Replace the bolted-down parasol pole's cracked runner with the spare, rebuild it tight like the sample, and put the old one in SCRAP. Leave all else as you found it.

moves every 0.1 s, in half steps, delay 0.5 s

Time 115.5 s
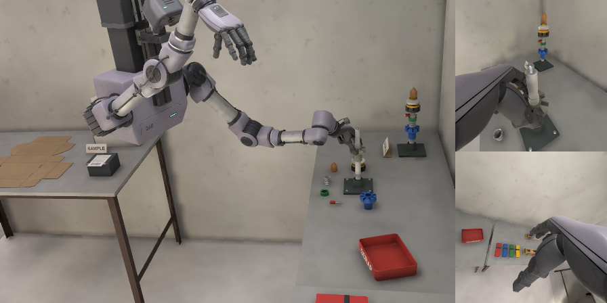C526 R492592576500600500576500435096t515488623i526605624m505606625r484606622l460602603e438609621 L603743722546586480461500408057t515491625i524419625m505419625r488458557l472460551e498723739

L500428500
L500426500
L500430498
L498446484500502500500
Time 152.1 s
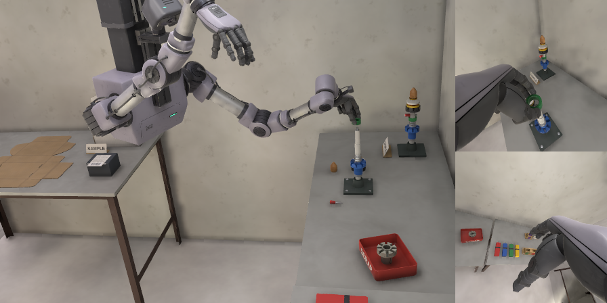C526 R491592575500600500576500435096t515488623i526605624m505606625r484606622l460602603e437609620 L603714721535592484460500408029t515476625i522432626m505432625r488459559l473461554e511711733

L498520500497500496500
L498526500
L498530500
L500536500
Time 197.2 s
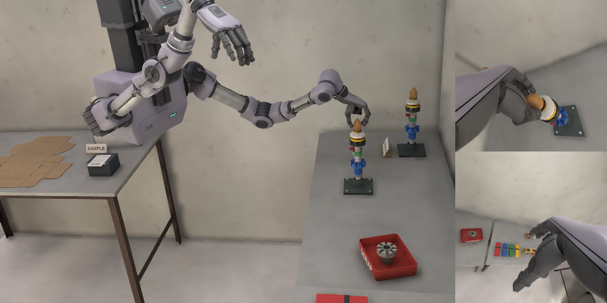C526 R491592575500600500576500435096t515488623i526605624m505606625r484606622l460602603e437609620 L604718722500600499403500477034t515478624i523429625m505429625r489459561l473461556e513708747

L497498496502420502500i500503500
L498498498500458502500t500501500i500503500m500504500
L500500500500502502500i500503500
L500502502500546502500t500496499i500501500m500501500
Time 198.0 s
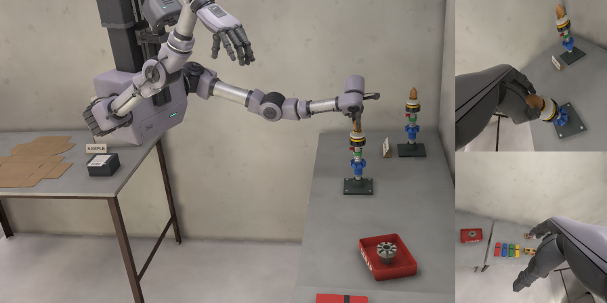C526 R491592575500600500576500435096t515488623i526605624m505606625r484606622l460602603e437609620 L604718721500600500484500401029t515476624i522432625m505433625r489460566l473462559e522686714

L500500502500600500500m500507498r500500497l500500498
L500500502500600500500l500500498
L500500502498602500500r500500497l500500498
L502502502498602500500l500500498
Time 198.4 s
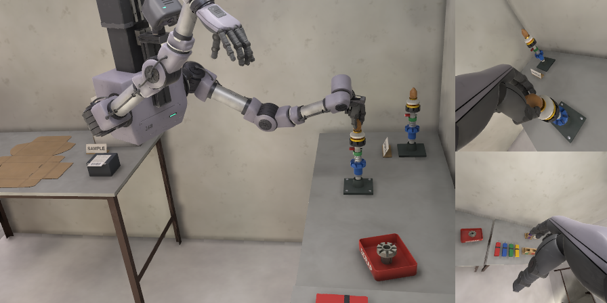C526 R491592575500600500576500435096t515488623i526605624m505606625r484606622l460602603e437609620 L604718721500600500434500425025t516473623i522433625m505434624r489460563l473462558e517701724

L502502502498600500500
L500500502498600500500r500499498l500499498
L500502502498600500500
L502502502498598502500
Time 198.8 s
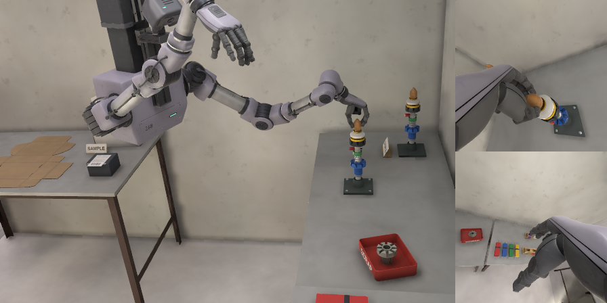C526 R491592575500600500576500435096t515488623i526605624m505606625r484606622l460602603e437609620 L604718721500600501401500488024t516473624i522433625m505434624r489460560l473462555e513708744

L502500502498598502500t500487497i500506499m500506498r500499499l500500499
L502500500498590500500t500496499i500502499m500502499r500500501l500501500
L502502502498582500500t499500500i500499500m500499500l500500501
L500500500498562502500t499501500r500501501l500500501
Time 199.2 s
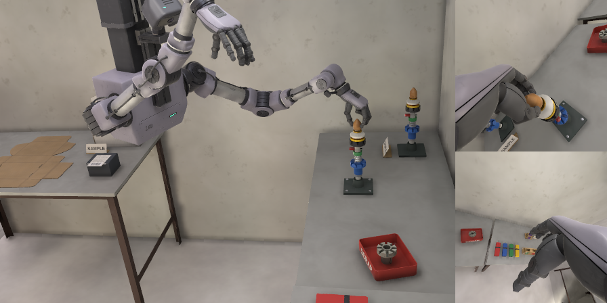C526 R491592575500600500576500435096t515488623i526605624m505606625r484606622l460602603e437609620 L604718721500600501419500559024t516473624i522433625m505434624r488459558l473462553e514701763

Lm500499500
L498500498500490500500t500501500i500499500m500499500
L498502500502450500500t500501500i500498500m500498500
L498502500500426500500m500498500
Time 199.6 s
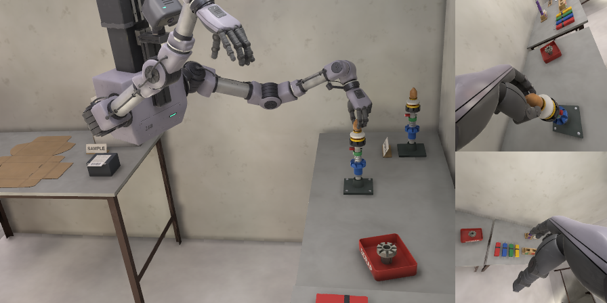C526 R491592575500600500576500435096t515488623i526605624m505606625r484606622l460602603e437609620 L604718721501600501468500595025t516473624i522433625m505434624r488458557l473461552e522691757

L498502498498412500500
L500500498498404500500t500501500m500497500r500500503l500501502
L500498498498402500500t500502500r500501505l500501504
L500500498498402500500i500499500r500501506l500501505
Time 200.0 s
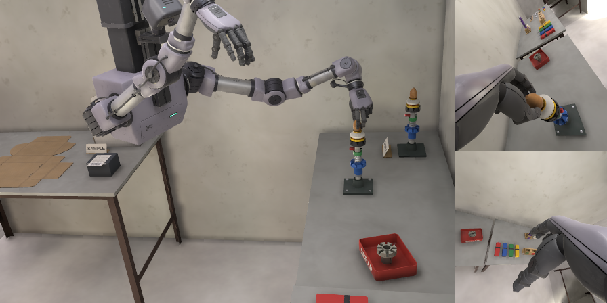C526 R491592575500600500576500435096t515488623i526605624m505606625r484606622l460602603e437609620 L604718721501600500485500599029t516475624i522431625m505433624r488459558l473462553e526685749

L500500500500402500500m500499501r500500505l500500504
L502500500500398500500
L502500498500400500500r500500502
L500502498500398500500r500500501l500500501
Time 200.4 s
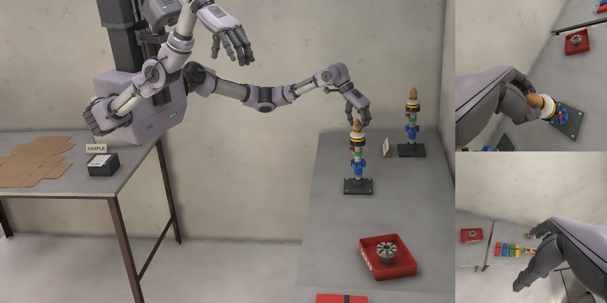C526 R491592575500600500576500435096t515488623i526605624m505606625r484606622l460602603e437609620 L604719722500600501427499568031t516476624i523430625m505430624r489459559l473462554e517697763

L498500498502402502500
L500500498502400502500
L500500498502402502500
L500500498502402502500t500499501m500502500
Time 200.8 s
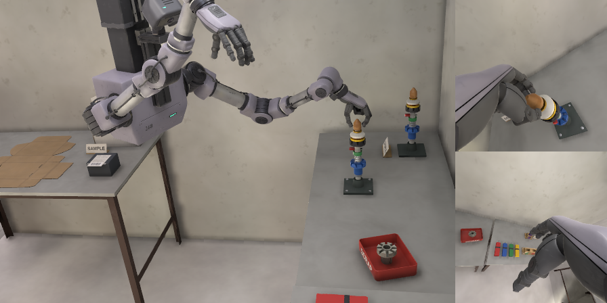C526 R491592575500600500576500435096t515488623i526605624m505606625r484606622l460602603e437609620 L604718722500600500401500512034t516478624i523429625m505428625r489460565l473462558e513706755

L500500498500404502500t500496501i500503501m500505500
L498498498500410502500m500505500
L498498498502440502500t500497500i500504501m500504500
L498498498502476502500t500496499i500501500m500501500
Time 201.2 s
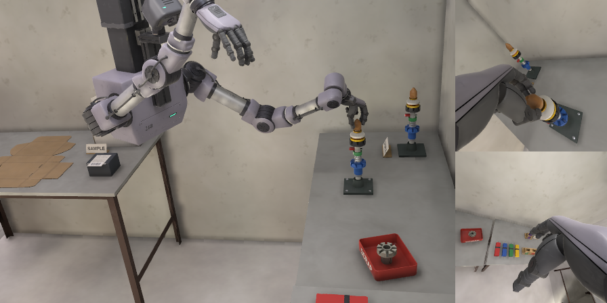C526 R491592575500600500576500435096t515488623i526605624m505606625r484606622l460602603e437609620 L604719722501600499425500434034t515478624i523429625m505428625r489460566l473462559e515706733

Lt500491498i500503499m500503499r500500499l500500499
Lt501488497i500504498m500505498r500500497l500500497
Lt501488497i500505498
L500500502500502500500t501486496i500506498m500506497r500500497
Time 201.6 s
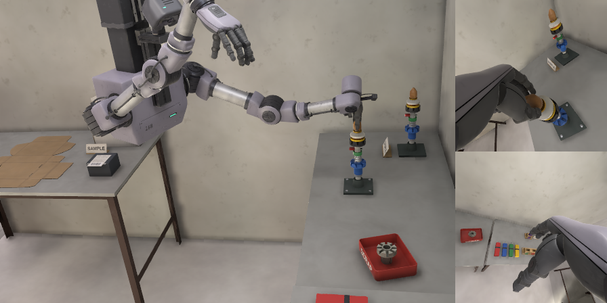C526 R491592575500600500576500435096t515488623i526605624m505606625r484606622l460602603e437609620 L604718721501600500482500402029t515476625i522431626m505433625r489460566l473462559e521690716

L500500502500508500500m500505498r500500497l500500498
L502500502500534500500l500500498
L502500502500568500500t501486496m500505498r500500497l500500498
L500500502500588500500t501484496i499507499m500506498r500499497l500500498
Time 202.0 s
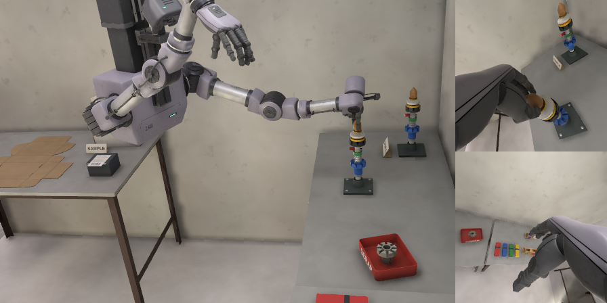C526 R491592575500600500576500435096t515488623i526605624m505606625r484606622l460602603e437609620 L604719721500600500487500401025t515474624i522432625m505434625r489460564l473462558e522685714

L500500502500596500500t502482495m500507498l500499498
L502500502500600500500t502481494i499508498m500508497r500499498l500499498
L502500502500600500500r500499498l500499498
L502500502500600500500m500507497
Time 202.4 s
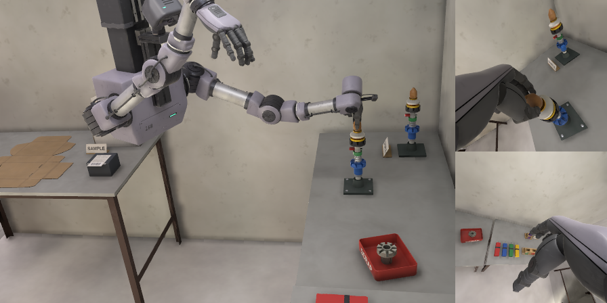C526 R491592575500600500576500435096t515488623i526605624m505606625r484606622l460602603e437609620 L604719721500600500470500405025t515473624i522433625m505434625r489460561l473462555e521690716

L502500500498600500500
L502500500498602500500t501480494r500499499l500499499
L500500500498600500500
L500500500498600500500
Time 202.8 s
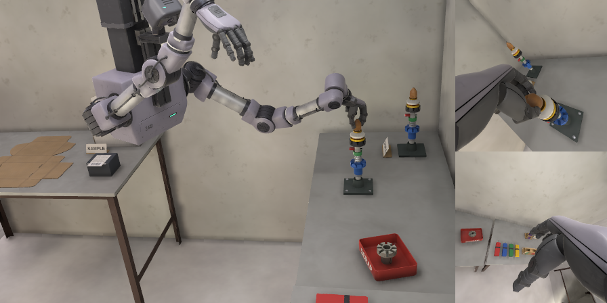C526 R491592575500600500576500435096t515488623i526605624m505606625r484606622l460602603e437609620 L604719721500600501415500447024t515473624i522433625m505435625r488459558l473462553e515706731

L500500500498602500500
L500500500498600500500
L500500500498600500500t501482495l500499500
L502500500498596500500t500492498i500504499m500504499
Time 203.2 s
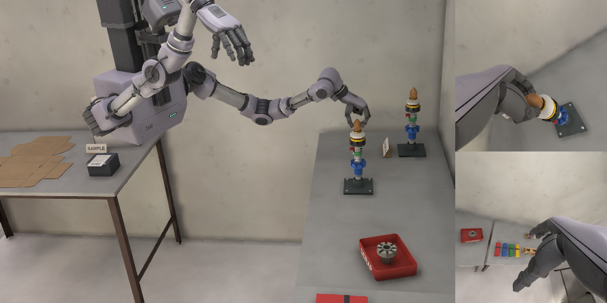C526 R491592575500600500576500435096t515488623i526605624m505606625r484606622l460602603e437609620 L604719721500600501402500517024t516473624i522433625m505435624r488458556l472461551e513707753

L502500500498586500500t500501500i500501500m500501500l500501500
L500500498498572500500i500499500m500499500l500501500
L497500496500542502500t499501500
L498500498502508502500i500499500m500499500
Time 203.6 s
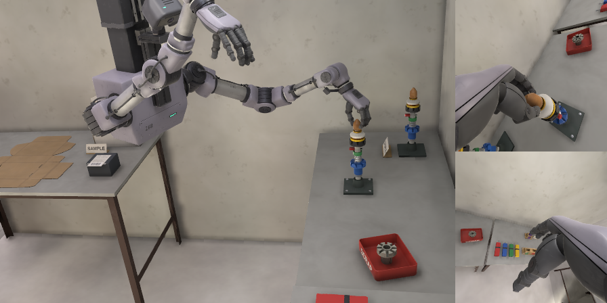C526 R491592575500600500576500435096t515488623i526605624m505606625r484606622l460602603e437609620 L604719722500600501439499579024t516472624i522433625m505434625r488457556l472460551e517698763

L500502502502464500500t500501500i500498500m500498500
L500502502500432500500t500502500i500498500m500497500
L496500501500416500500
L498500498498408500500
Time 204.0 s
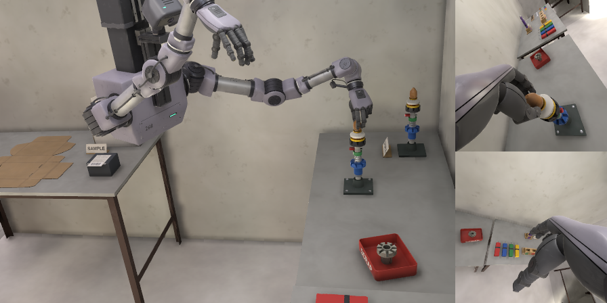C526 R491592575500600500576500435096t515488623i526605624m505606625r484606622l460602603e437609620 L604719721500600499492501600027t516475624i522431625m505434625r488457556l472461551e526685750

L499500496498402498500
L500500498498400498500t500501500m500499500r500502504l500501504
L500500498498400500500i500499500m500498500r500501505l500502505
L502500500500400500500r500501505l501502505
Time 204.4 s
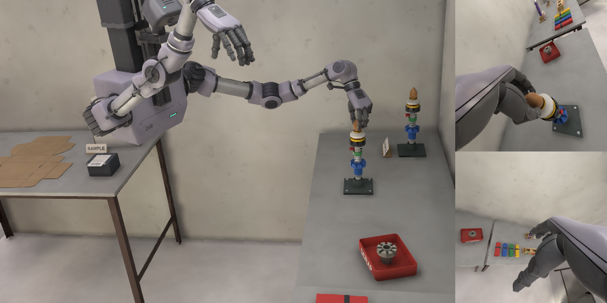C526 R491592575500600500576500435096t515488623i526605624m505606625r484606622l460602603e437609620 L604719722500600501462499592031t515476624i523429625m505431625r488457556l472461551e523690756

L502500500500398500500r500501506l500501505
L500500498500400500500r500501505
L500500498502398502500r500501504
L500500498502402502500
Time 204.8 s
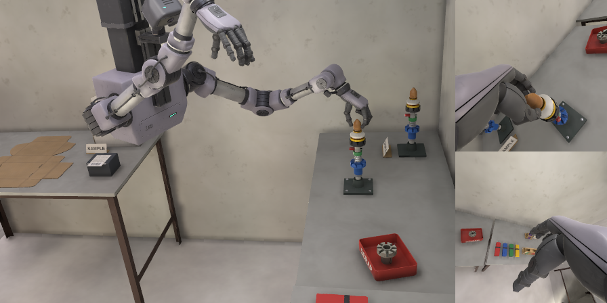C526 R491592575500600500576500435096t515488623i526605624m505606625r484606622l460602603e437609620 L604719722500600500411500545033t515477624i523429625m505430625r488458558l473461553e514701763

L500500498502400502500r500500501l500500501
L498502498503400504500i500499500
L498500498503404504500t500497500i500503500m500503500
L500498498502408502500t500495500i500504500m500504500
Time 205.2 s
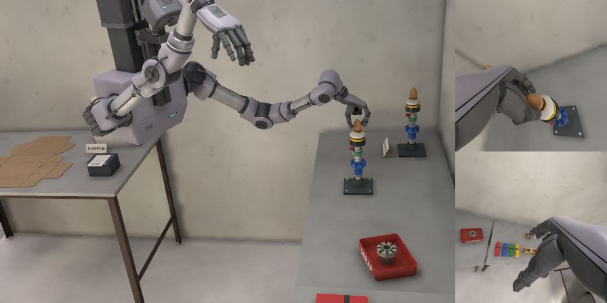C526 R491592575500600500576500435096t515488623i526605624m505606625r484606622l460602603e437609620 L604719722501600499404501473034t515478624i523428625m505428625r489460564l473463559e513708746

L500498498502426500500
L498498498t500501500i500504500m500504500
L498500500500510502500t500498499i500499500m500499500
L498502502500554502500t501492498i500502499m500502499r500500498l500499498
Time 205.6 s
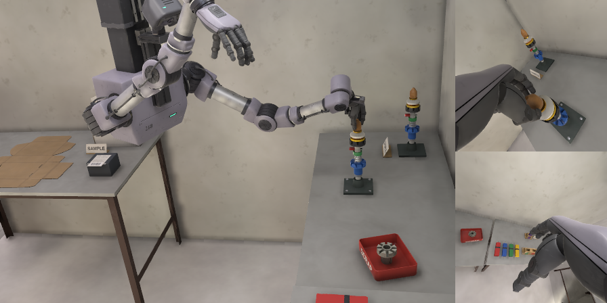C526 R491592575500600500576500435096t515488623i526605624m505606625r484606622l460602603e437609620 L604719722500600499447500415035t515478624i523428625m505428625r489460566l473463560e517702725

L500502500500582500500t501483496i500506498m500505498r500500497l500500497
L498502500500592500500t501480495i499508498m500508497
L500502502500598500500t501482495r500500497l500500498
L501502504500600500500t501482495i499508498m500507498r500500497l500500498
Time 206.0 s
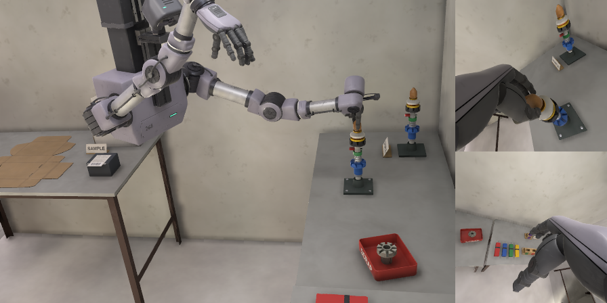C526 R491592575500600500576500435096t515488623i526605624m505606625r484606622l460602603e437609620 L604719721500600500484500401028t515476624i522432625m505433625r489460566l473463560e522687714

L501502504500602500500l500500498
L500502502500600500500r500500497l500500498
L500502502500602500500l500500498
L502502502498602500500
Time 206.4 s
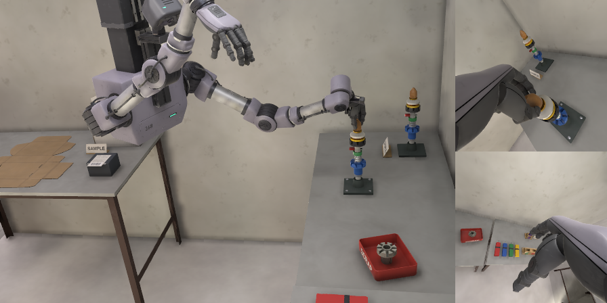C526 R491592575500600500576500435096t515488623i526605624m505606625r484606622l460602603e437609620 L604719721500600500432500427024t516473624i522433624m505434624r489460563l473463557e517702724

L502502502498600500500r500499498l500499498
L500502502498602500500
L500502502498598500500
L500502502498600500500t500482495r500499499l500499499
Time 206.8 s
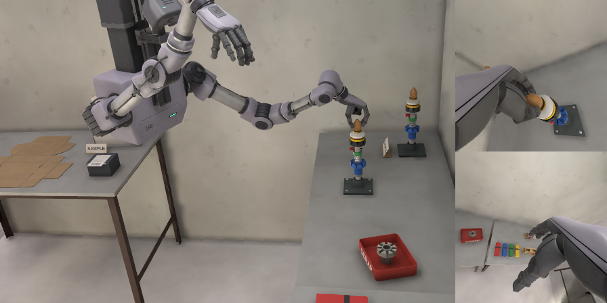C526 R491592575500600500576500435096t515488623i526605624m505606625r484606622l460602603e437609620 L604719721500600501400500492024t516473624i522433624m505434624r489460560l473462555e513708745

L502502502498598500500t500488497i500505499m500504499
L502502500498590500500t500498500i500502500m500501500
L502502500500580500500t500501500i500500499m500499500r500501501l500501501
L500500498500558500500t499501500i500500499
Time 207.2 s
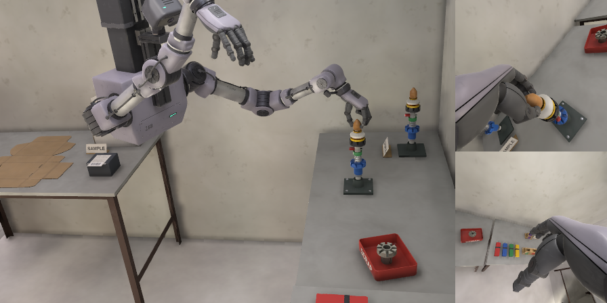C526 R491592575500600500576500435096t515488623i526605624m505606625r484606622l460602603e437609620 L604719721500600501421500561024t516473624i522433624m505434624r488459557l473462552e515701763

L497500496500524502500t499501500i500500499m500499500
L498500500500482502500t499500500m500498500
L500502502500444500500t500501500i500498501m500498500
L498502502500420500500
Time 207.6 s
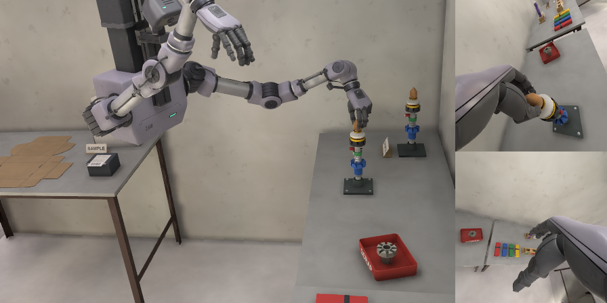C526 R491592575500600500576500435096t515488623i526605624m505606625r484606622l460602603e437609620 L604719722501600500477500597025t517473624i522432625m505434625r488458557l472461552e522691756

L498500498500410500500
L499500496498404500500
L500500498498400498500t500501500m500499500r500500501
L500500498498400498500t499501500m500498500r500501504l500500503
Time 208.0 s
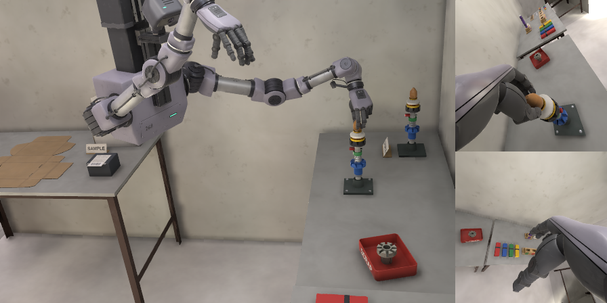C526 R491592575500600500576500435096t515488623i526605624m505606625r484606622l460602603e437609620 L605719721500600500482500598029t516476624i522431624m505432624r488459558l473462553e526685749

L500500498500400500500t499502500i500499500m500498501r500501506l500501505
L500500498500398500500r500501506
L500500500500400500500t499501500r500500504l500500504
L500500500500400502500m500499500r500500503
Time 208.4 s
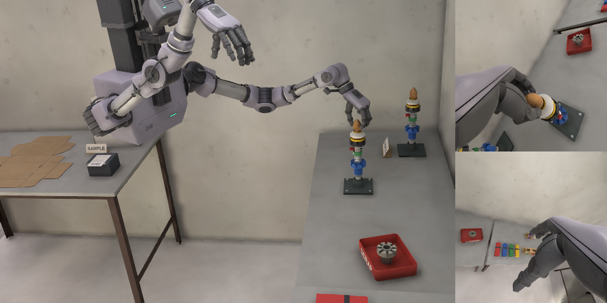C526 R491592575500600500576500435096t515488623i526605624m505606625r484606622l460602603e437609620 L604719722500600500425499566031t516476624i523430625m505431624r488459558l473462553e517698763

L500500498502402502500
L500500498502400502500
L500502498502398502500
L500500498502400502500t500498500i500501500m500503500
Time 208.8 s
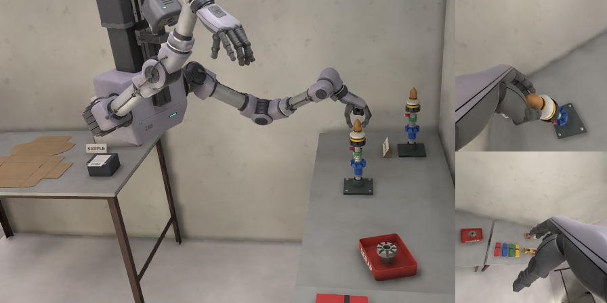C526 R491592575500600500576500435096t515488623i526605624m505606625r484606622l460602603e437609620 L604719721501600499400501498034t516478624i523429625m505429625r489460564l473463557e513707754

L499500496502404502500t500495500i500504500m500505500
L498498498500416502500m500505500
L498498498500448502500t501500500i500504500m500504500
L498498500502480502500t501498500i500499501m500501500
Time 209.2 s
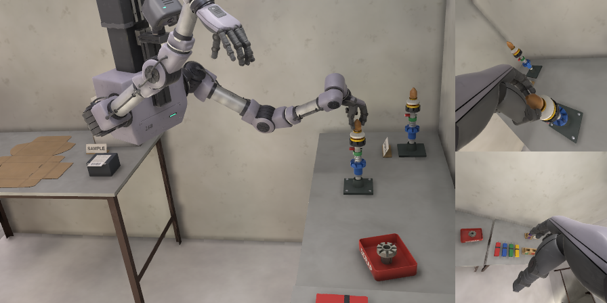C526 R491592575500600500576500435096t515488623i526605624m505606625r484606622l460602603e437609620 L604719722501600499427500432035t515478624i523429625m505428625r489460566l473462559e515706732

Lt501492498i500502499m500503498r500500499l500500499
L498502500500500500500t501484496i500505498m500506497r500500497l500500497
Lt501479494i499508498m500508497
L500500502t501481495r500500497
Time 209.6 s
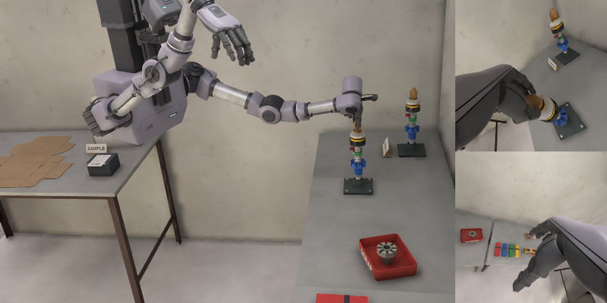C526 R491592575500600500576500435096t515488623i526605624m505606625r484606622l460602603e437609620 L604719721501600500483500401028t515476625i522432625m505433625r489460566l473462559e521690716

Li499508498m500508498r500500497l500500498
L500500502500502500500l500500498
L500500502500512500500r500500497l500500498
L502500502500542500500r500500497l500499498
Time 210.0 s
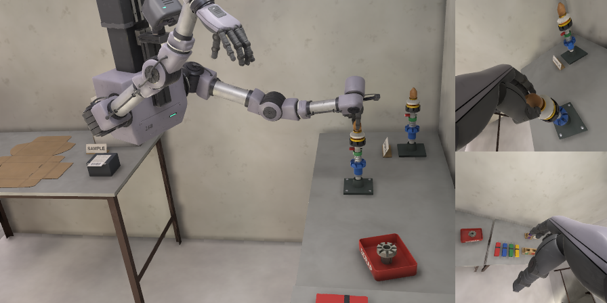C526 R491592575500600500576500435096t515488623i526605624m505606625r484606622l460602603e437609620 L604719721500600500487500401025t516473624i522433625m505434624r489460564l473462557e522686714

L502500502500572500500
L500502502500590500500t502481494r500499497l500499498
L502502502500598500500
L502502502500602500500
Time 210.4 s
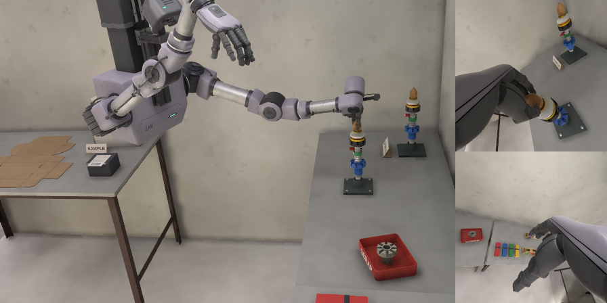C526 R491592575500600500576500435096t515488623i526605624m505606625r484606622l460602603e437609620 L604719721500600500485500401024t515473624i522433625m505435625r489460561l473462555e522686714

L500500502500600500500r500498499l500499499
L500500500500602500500
L502502500498600500500
L502502500498602500500
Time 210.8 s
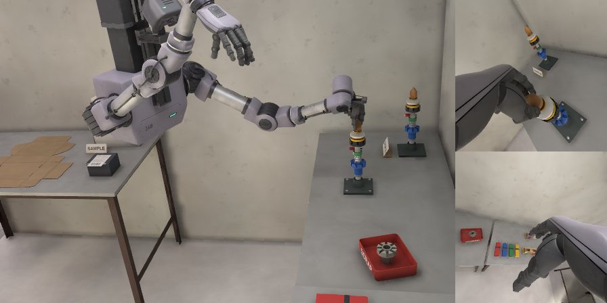C526 R491592575500600500576500435096t515488623i526605624m505606625r484606622l460602603e437609620 L604719721500600500437500422024t515473624i522434625m505435625r488460557l473461553e517700723

L500502500498602500500
L500502500498602500500
L500502500498600500500
L500502498498598500500
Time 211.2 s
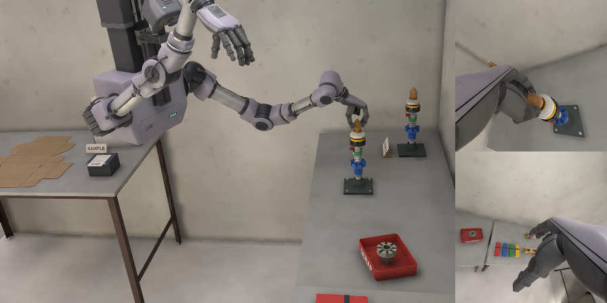C526 R491592575500600500576500435096t515488623i526605624m505606625r484606622l460602603e437609620 L604719721500600501401500485024t516473624i522433625m505435625r488458556l472460552e513708743

L500500500498600500500t501484496i499507499m500506498l500500499
L500500500498594502500t500493499i500503500m500503499
L500502500498582502500t500501500i500501500m500501500l500500501
L500502498500568500500i500500499m500499500l500500501
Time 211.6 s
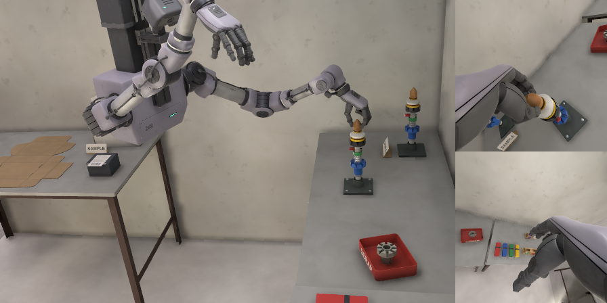C526 R491592575500600500576500435096t515488623i526605624m505606625r484606622l460602603e437609620 L604719722500600501417499555024t516473624i522433625m505435625r488457556l472460551e514702762

L498500498500538500500t500501500
L496500499500498500500t500501500i500499500m500499500
L498502502502456500500t500501500i500497500m500498500
L500502502502428500500t500502500m500497500
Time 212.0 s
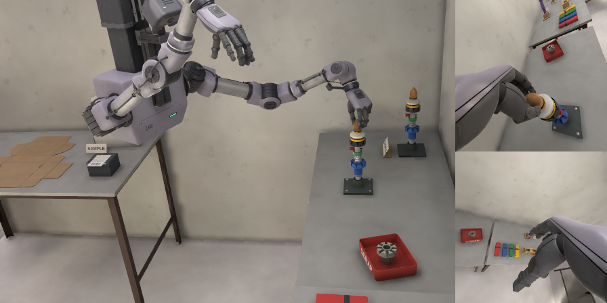C526 R491592575500600500576500435096t515488623i526605624m505606625r484606622l460602603e437609620 L604719722500600500472500596025t516473624i522432625m505434625r488457556l472460551e522692757

L498502500500412500500
L500500498498400500500
L500500498498392498500m500498500r500501503l500501502
L499500496498394498500t499500500i500500501m500498500r500502506l500501504
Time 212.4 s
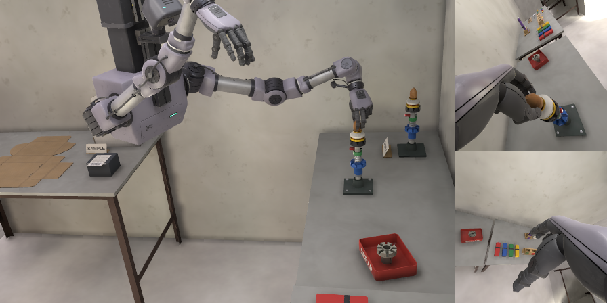C526 R491592575500600500576500435096t515488623i526605624m505606625r484606622l460602603e437609620 L604719721500600500487500599029t516476624i522431625m505433625r488457556l472460552e526684749

L500500498500392498500r500503507l501502505
L500500500500390500500t499500500r500501506l500501505
L502498500500390500500r500500504l500501504
L502500498500392500500i500499500r500500503
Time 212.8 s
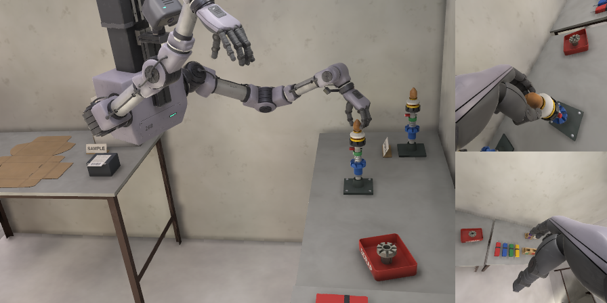C526 R491592575500600500576500435096t515488623i526605624m505606625r484606622l460602603e437609620 L604719722499600501428499569033t516478624i523429625m505431625r488457556l472460552e517697763

L500500498502390502500
L498500498502390502500
L497498496502418502500
L497500496502462502500
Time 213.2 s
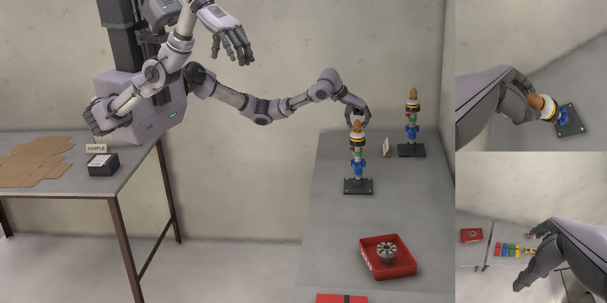C526 R491592575500600500576500435096t515488623i526605624m505606625r484606622l460602603e437609620 L604719722500600499400500496034t515478624i523429625m505429625r489460564l473462558e513707754

L498502500
hold
Li500501500
Lt500496500i500504500m500503500
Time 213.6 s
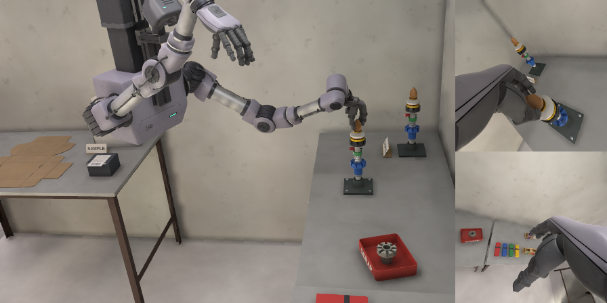C526 R491592575500600500576500435096t515488623i526605624m505606625r484606622l460602603e437609620 L604719722501600499432500427035t515478624i523428625m505429625r489460566l473462559e515705730

Lt500495500i499505500m500507500
Li499505500m500504500
Lt500501500i499506500m500505500
Lt500499500i500501500m500501500
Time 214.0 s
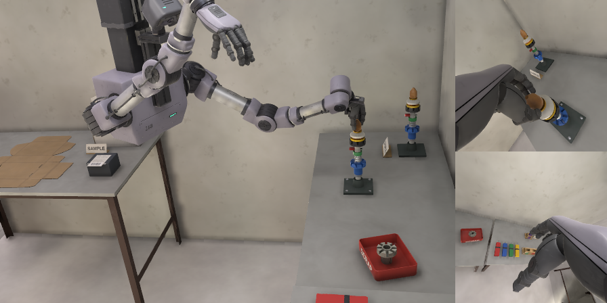C526 R491592575500600500576500435096t515488623i526605624m505606625r484606622l460602603e437609620 L604719722500600500439500421035t515478624i523428625m505429625r489460566l473462559e516702725

Lt502479494i499510497m500509497r500500498l500500499
Lt505460483i499518493m500517492r500500497l500500497
Lt507451474i498525490m500522489
L502500500500520500500i498525490m500522489r500500497
